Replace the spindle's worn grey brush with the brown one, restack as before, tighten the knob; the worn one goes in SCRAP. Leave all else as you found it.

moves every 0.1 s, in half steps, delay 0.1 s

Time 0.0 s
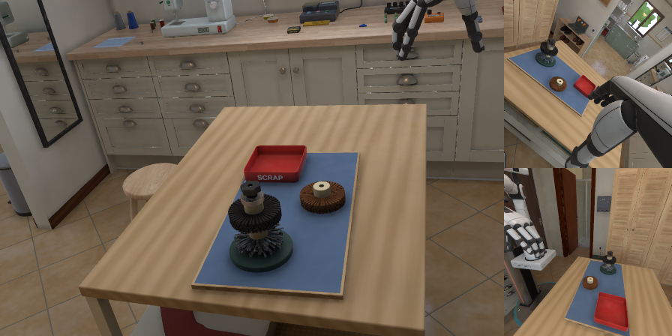C530 R595597527499600500401499515136t521485675i530648677m506649678r482650673l460647646e655531428

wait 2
Ri501500500m501500500r500485502l500497502
Ri503500500m502500500r501441491l502469509
Rm503500500r502416458l509424494
Ri503501500r503429424l511414454
Rr501468434l507445436
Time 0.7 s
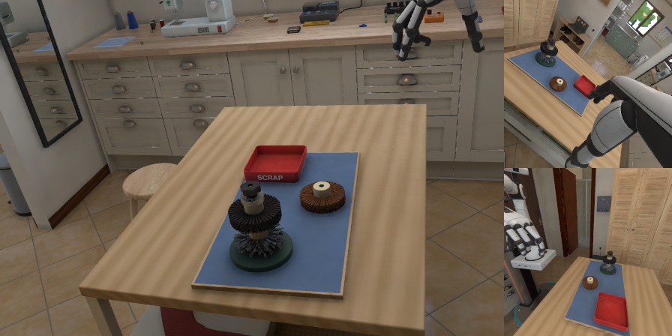C530 R595597527499600500401499515136t521485675i533649677m508649678r484562630l468570638e655531428

Rr501494465l501486451
Rl499502478
Ri500499500r501500497l501501492
R499490499t500506502i500494501m500494500l501500495
R497476497t500511502i500489501m500488500
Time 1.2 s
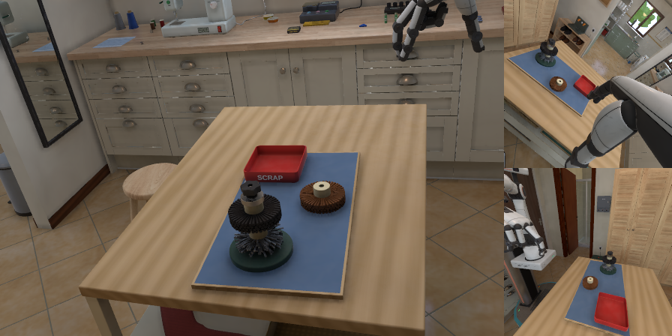C530 R595596527499600500401499515136t521485675i534642679m509648678r486557594l470555586e655531428

R483460488t500511501i500493499m500488500
R462446478500502500500t500511500m500488500
R444446467t500509499i500494498m500488500
R432458460t500511500i500489500m500488500
R422472455500502500500t500512500i500488500m500488500
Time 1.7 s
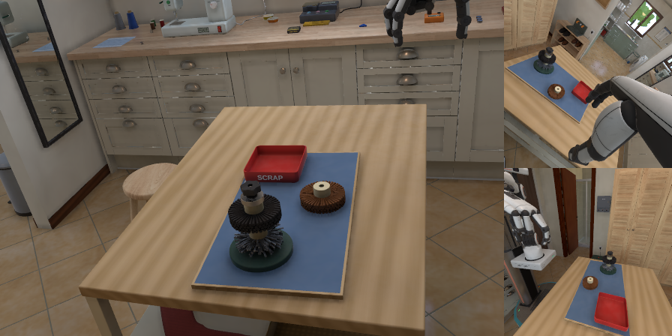C530 R584584521500600499401500516103t522504677i533629678m509627678r486557593l469555585e656531426

R418480454t500512500i500487500m500488500
R417488450t500510500i500488500m500488500
R417494450500502503500t500510500i500488500m500488500
R417498450t500510500i500488500m500488500
R418502451t500510500i500488500m500489500
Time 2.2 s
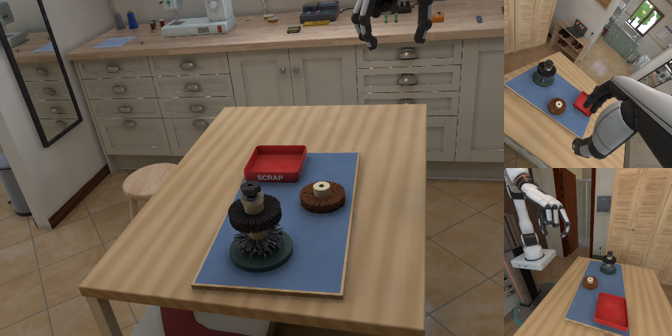C530 R562581508501600499402501518067t522521677i533609678m509608678r486557593l469555585e656531426

R415506451503502503500t500509500i500495500m500495500
R416510452t500503500i501500500m501500500
R418512451t500507499i500495499m500495499r500501499l501500499
R418516451t500501500i500497500m500498500r500501500l501500500
R418516451498502504500t500504500m500498500
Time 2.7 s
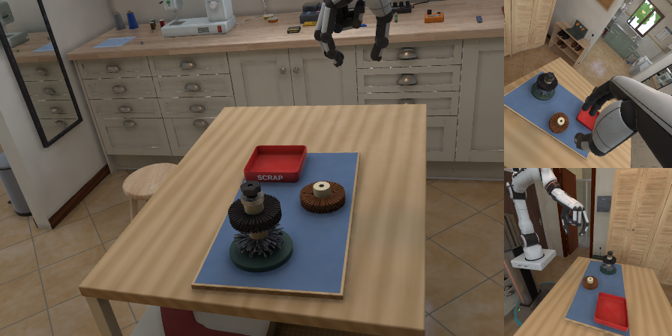C530 R539584495501600500402501519048t522531676i534600678m509600678r486557593l470555584e653532430

R419518452t501514497i499494499m500494498r500500497l500501498
R419520452500502503500t500502500i500501500m500501500r500500501l500500501
R419524452i500501500l500500501
R419526452r500500502
R422530455500502503500
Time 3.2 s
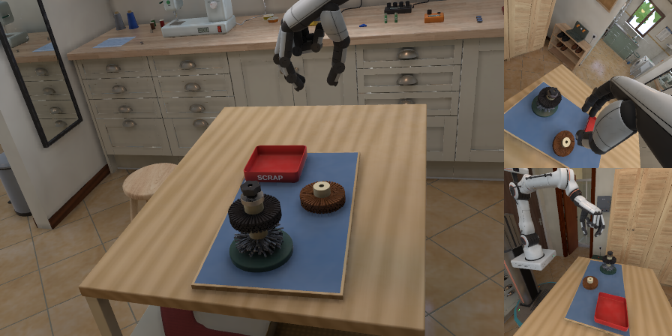C530 R517589481501600500402501520046t521533676i534600678m509601678r486557594l469556585e642533434

R423532457
R422532455500502503500t500499500
R423536454
R426540457
R429548460500502503500
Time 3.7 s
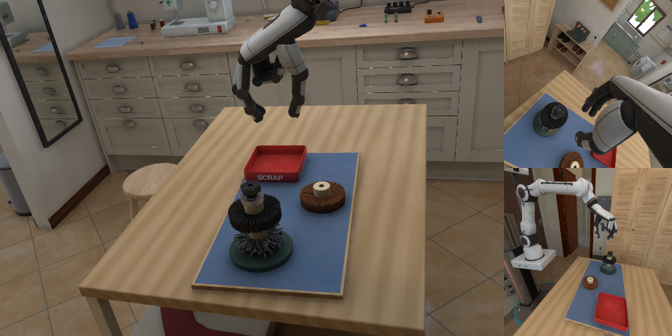C530 R494600468501600500402501522047t521532676i534600678m509601678r486557594l469556585e628536436

R433554461
R442560464
R453566473
R471560484
R489548494
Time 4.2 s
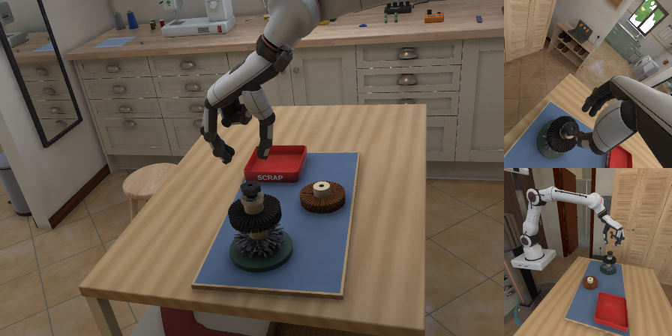C530 R481614460501600500403501523047t521532676i534600678m509601678r486557594l469556585e615541436

R500528500
R504512502
hold
R503498503500502500500
hold
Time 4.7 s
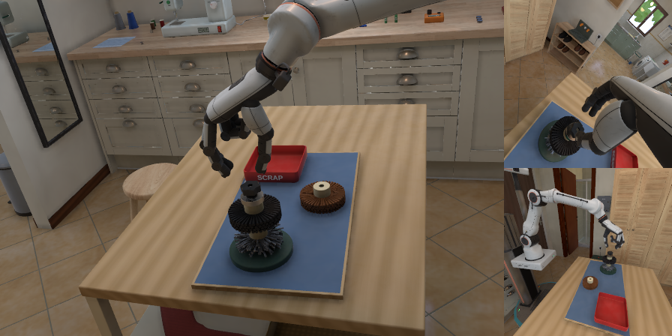C530 R481618460500600500403500524047t521532676i534600678m509601678r486557594l469556585e615542436

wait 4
R504498502
hold
hold
R503498500
hold
R504500499
R510506499
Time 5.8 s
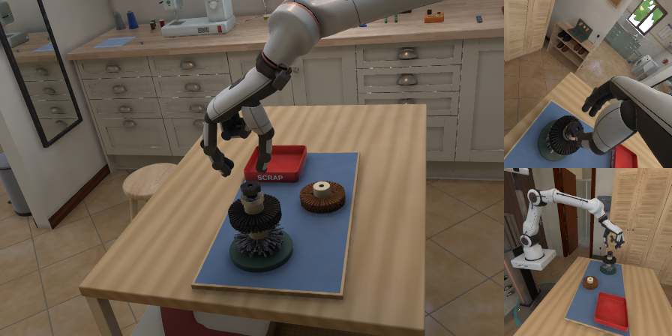C530 R481618461500600500403500524047t521532676i534600678m509601678r486557594l469556585e615542436

R514516500
R510536502500498500500
R504552502t500503500i500498500m500497500
R503548500t500504500i500499500m500498500l501500499
R504530499t501515497i499494499m500493498r500500497l501500497
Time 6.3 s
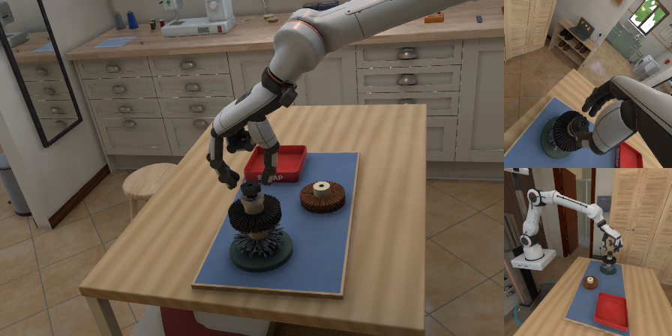C530 R483629461501600500403501523044t521534676i533599678m509599678r486557594l470556585e615542437

R503510500t500501500i500500501m500499500r500499500l501500500
Rt501509498i500495499m500495499r500500498l500500498
Rt500507499i500496499m500496499r500500496l500500496
R503498500t501511497i499493498m500493498l501500496
Rt502521494i499490498m500489497r500500496l501501496
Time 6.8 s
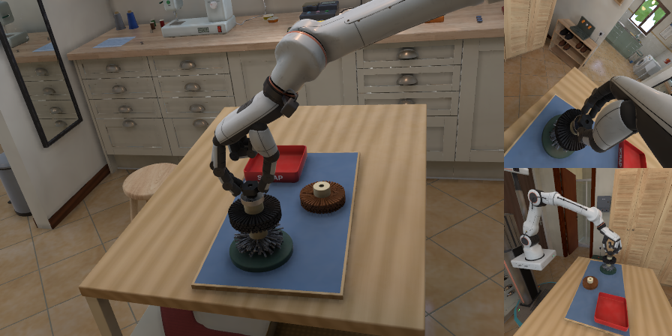C530 R483630461500600500403500523032t522542675i533594677m509595677r486557589l470556580e615542437

Rt503529491i498486497m499485495r500501496l501501497
Rt503529491r500501496l501501497
Rt503531490i498485496m499483494r500501496l500501497
Rr499501496l500501497
Rr499501496l500501497
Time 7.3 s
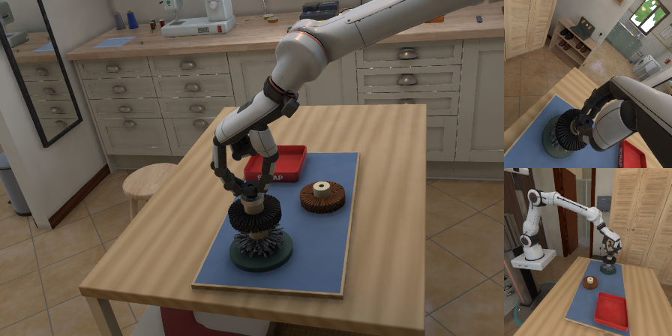C530 R483630460500600500403500523028t523544675i533592677m508594677r486558583l470558575e615542437

R501498501500496500500t502530489
R501500501500478500500r500502498l500501498
R501500501500462500500
R501500501500454500500
R501500501499452501500t499530489r499502499
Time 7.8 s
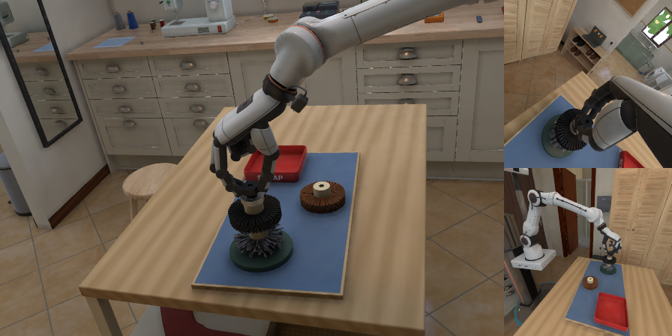C530 R483630461501600501400501499027t525544675i533591677m508593677r486560580l469559573e613543439

R500500500497448500500
R500500500497442500500
R500500500497438500500
R500500500497448500500t498531489i498488496
R499500499497472500500
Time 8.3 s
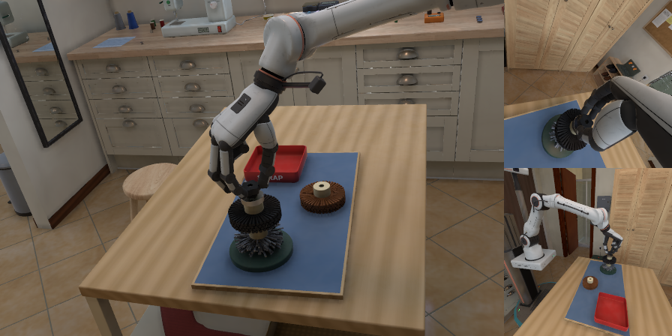C530 R483630461500600501413501450027t525543676i533591677m508592677r485561580l469559572e605549446

hold
Rt496530489
hold
R501498499500500500500
hold
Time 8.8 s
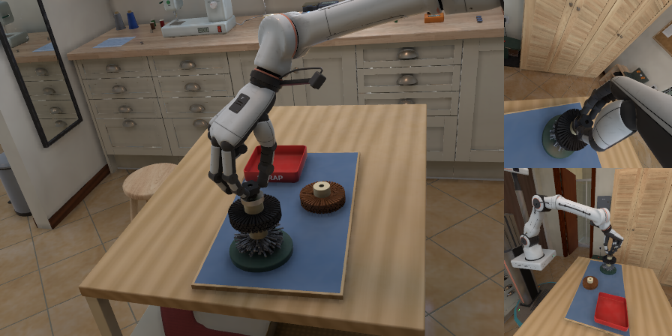C530 R483630461500600500415501447027t524543676i533591677m508593677r485561580l469559572e604550447

hold
hold
R503498500
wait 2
Rt496530489i499489497
Rt496524492i499491498m500488496
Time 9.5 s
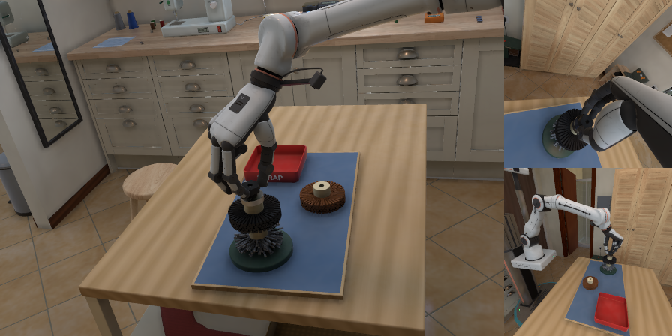C530 R483630461500600500415500447027t523543676i533591677m508593677r485561580l469559572e604550447

Rt499509497i499497499m500495498
Rt501500500i499501500m500499500r501500500l499500500
Rt501499500i500502500m500501500
Rt500499500i500502500m500501500
Rt500498500i500502500m500502500
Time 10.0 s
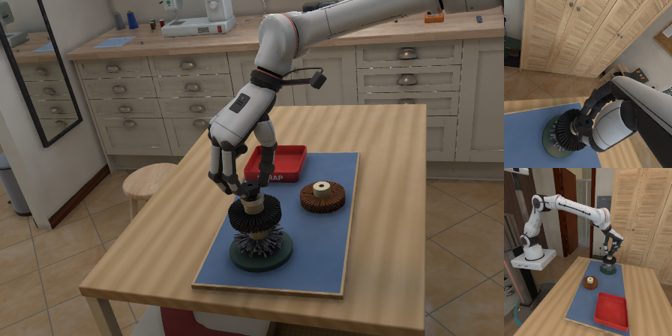C530 R483630461500600500415500447032t524541676i534593677m508595678r486561580l468559572e604550447

Rt499494500i500505500m500505500r500499501l501499501
Rt498491500i500509500m501507500r499499502l501500502
Rt498493501i500508501m501505500r499497509l502498508
Ri500503501m501501500r500497509l501498505
R501498499r500499504l502496505
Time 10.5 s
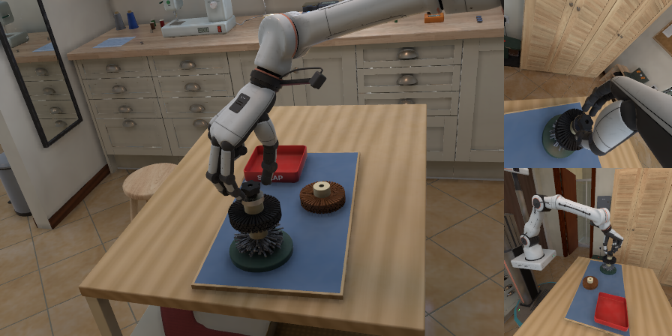C530 R483630461500600500415500447049t522532677i534602678m509602678r486558587l469557579e604550447

R496500496r500498504l501498504
R490500493r500500503
R492500494
Rm500501500r500500503l500500502
Rr500500503l500501502
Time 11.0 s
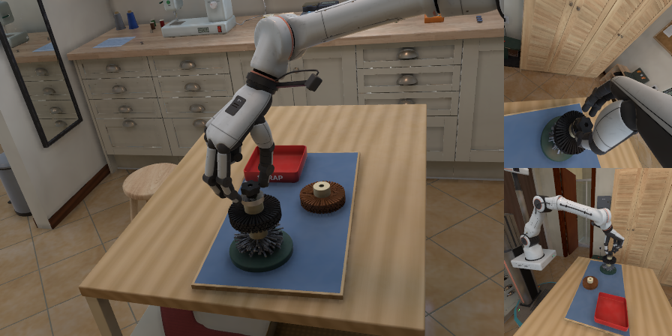C530 R482630460501600500415501447048t522531677i534601678m509601678r486557593l470555583e603551447

Rr500500502
R501498501
R483498511
R460498519
R449500507
R449500487t498506499
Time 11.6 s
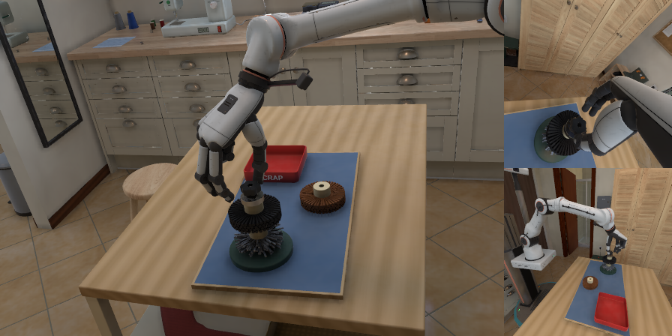C530 R475630462501600500415501447054t521525677i534601678m509602678r486557594l470556584e597557449

R466498464t500509499
R483498447t503509499
R509496442t506509499
R533498450t511504500
R552500473t510497501
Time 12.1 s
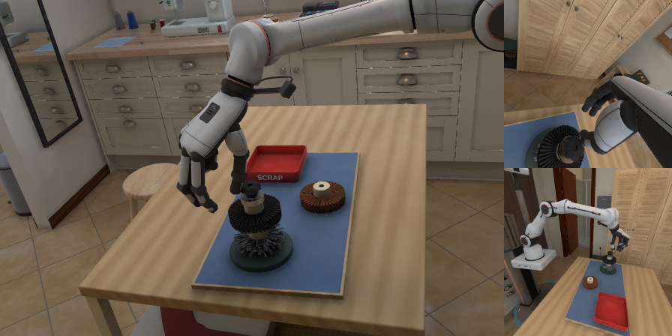C530 R472630451501600501415501447039t519541675i534601678m509602678r486557594l470556584e596556445

R555500500t507494501
R546500525t503492502
R531500545t500492502
R507500551t497496501
R483500549t494497500
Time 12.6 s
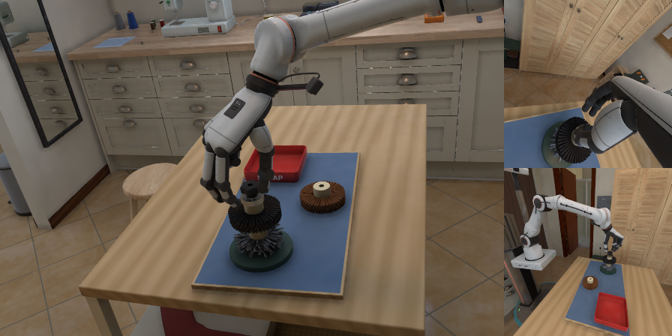C530 R481630459500600500415500448050t528530677i534601678m509602678r486557594l470556584e603551446

R462500533t492499500
R452500513t491503499
R454500486t494507499
R464498462t498509499
R486496447t501509499
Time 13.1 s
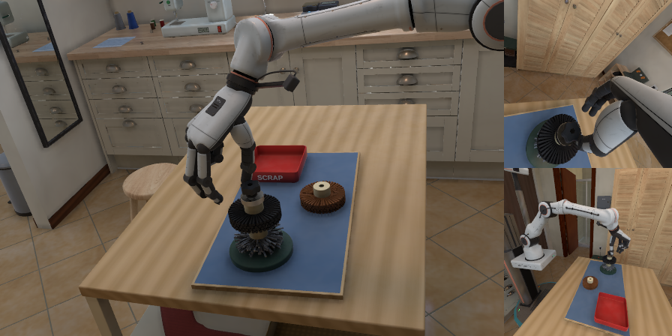C530 R470630460501600500415501447053t514527677i534601678m509602678r486557594l470556584e593560449

R507496444t505509499
R534498454t510504500
R550500472t510498501
R554500502t508493502
R549502525t505491502
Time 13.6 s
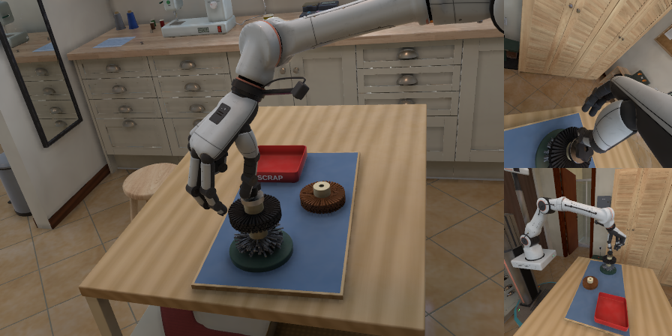C530 R477629451500600501415500447039t524541675i534601678m509602678r486557594l470556584e601552444

R531502545t501490502
R508500553t498490501
R482500548t495492501
R464500537t493495500
R453500511t492501500
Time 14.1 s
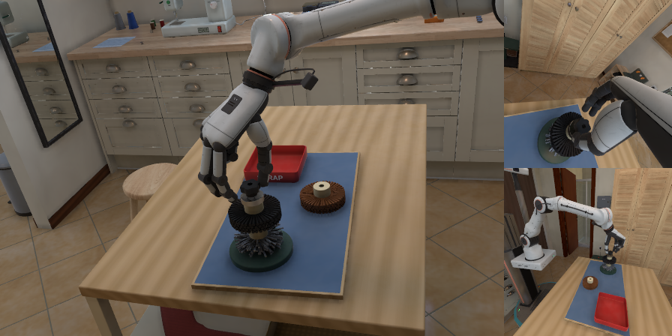C530 R476629462501600500415501448057t524523677i534601678m509602678r486557594l470556584e599555448

R452498487t494506499
R466498464t497509499
R483498447t501511499
R510496444t505511499
R532498450t511508500
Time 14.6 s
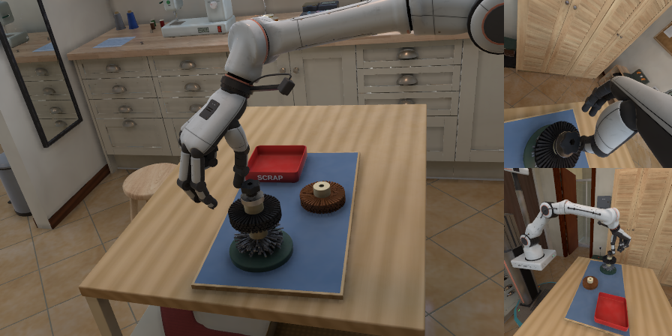C530 R470629455500600501415501447044t511536675i534601678m509602678r486557594l470556584e594558446

R550500472t512500501
R557502499t510493502
R547500527t506491502
R531500545t502490502
R504500551t498493501
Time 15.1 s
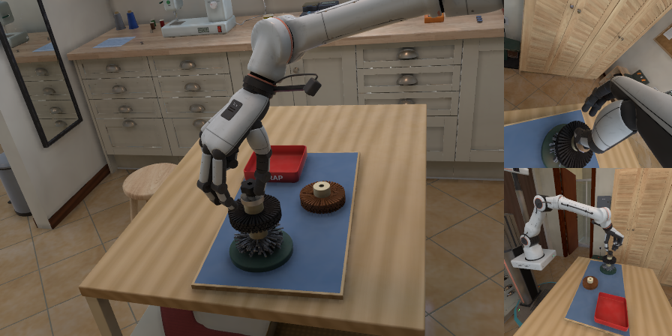C530 R481629455500600500415500447047t528533677i534601678m509602678r486557594l470556584e604550445

R485500548t496496501
R465500533t493498500
R452500513t492502500
R452500485t494506499
R463498464t497509499
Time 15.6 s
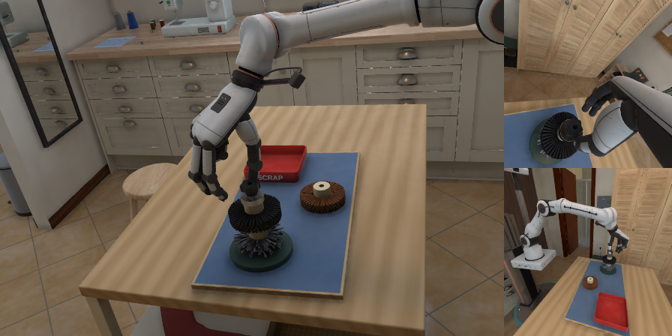C530 R472629462501600500415501447056t518524677i534601678m509602678r486557594l470556584e595559449

R486496447t501510499
R509498442t505511499
R532498450t511507500
R550500469t512500501
R554500502t509493501
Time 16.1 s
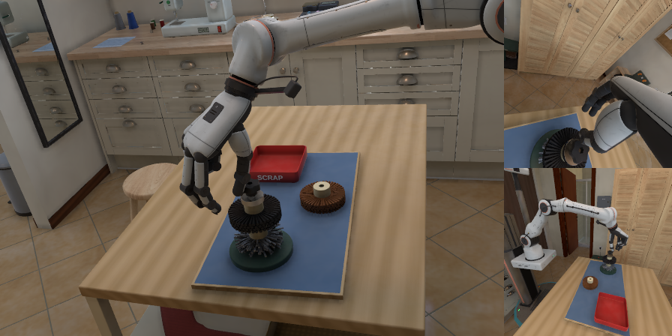C530 R476629450500600501415501447039t523541675i534601678m509602678r486557594l470556584e599554444

R549500525t505492501
R528500545t500491501
R508498553t499494501
R483500546t495494501
R464500537t493497501
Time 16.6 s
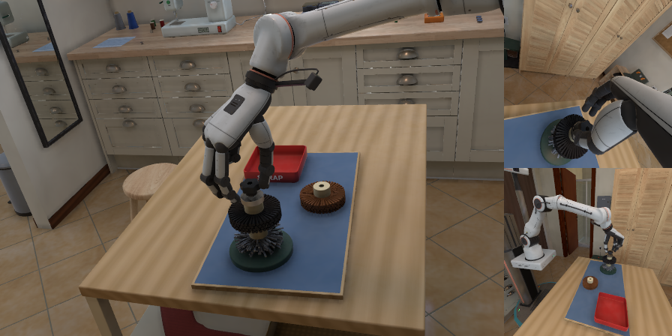C530 R480629460500600500415500448052t528528677i534601678m509602678r486557594l470556584e602552447

R453500511t492501500
R451498486t494506499
R464496462t497508499
R483498447t500510499
R510496444t505510499
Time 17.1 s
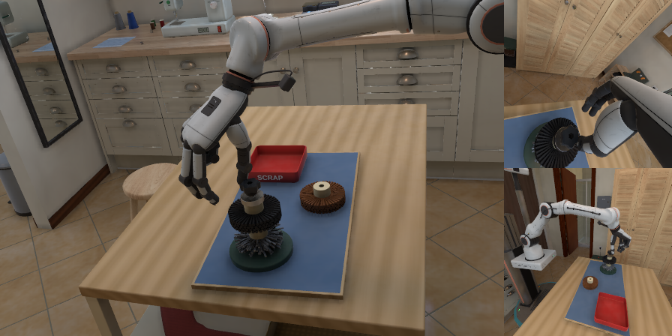C530 R470629458501600501415501447051t511529676i534601678m509602678r486557594l470556584e593560448

R533498447t510508500
R549500470t512500501
R555500500t508494502
R545498527t504494501
R530498543t501494501
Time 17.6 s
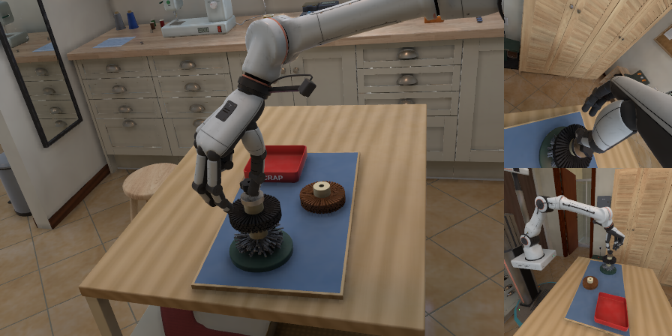C530 R481628454500600500415500447045t527535677i534601678m509602678r486557594l470556584e603550444

R506500550t498496500
R483500546t495497500
R462500530t494500500
R452498510
R454498483t498505499
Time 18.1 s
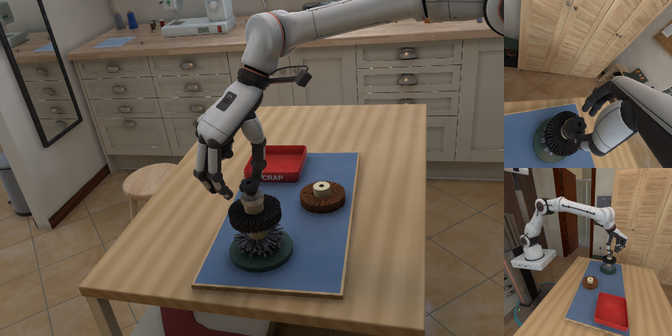C530 R473629462501600500415501447052t519528677i534601678m509602678r486557594l470556584e597557449

R464498462t501506499
R487498449t502506499
R509498445t505504500
R534498454t508500501
R549500473t508495502
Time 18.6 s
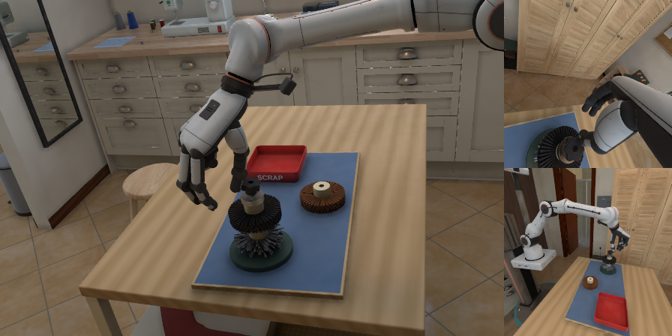C530 R472628451501600500415501447041t520539675i534601678m509602678r486557594l470556584e596556445

R554498502t504493501
R546498525t501493501
R529498542t499496500
R510500548t497497500
R505500537t496499500
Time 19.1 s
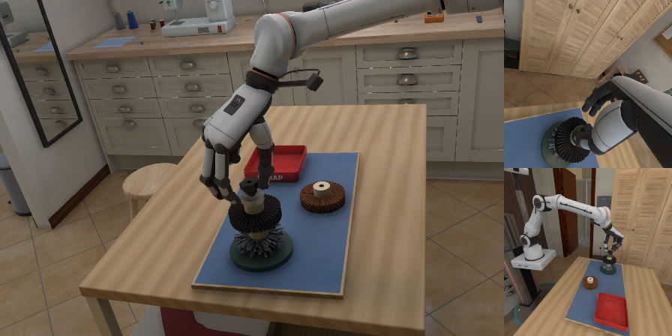C530 R481628458500600500415500448050t525530677i534601678m509602678r486557594l470556584e604550446

R507500519t496501500
R507496504t498502500
R506498500t500502500
hold
hold
